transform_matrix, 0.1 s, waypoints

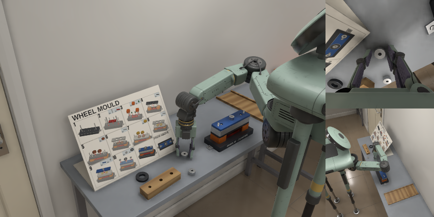R 550 158 25, 0 0 -100, -64 -77 0, 42. Base. Camera -223 896 865, 67 -54 -50, -62 -78 0
matrix: 0.768 -0.640 -0.003 0.550 -0.640 -0.768 0.004 0.158 -0.004 -0.001 -1.000 0.025; gripper: 0.042
base: 0.000 0.000 0.000

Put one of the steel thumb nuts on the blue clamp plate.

matrix: 0.769 -0.640 -0.002 0.549 -0.640 -0.769 0.004 0.158 -0.004 -0.001 -1.000 0.022
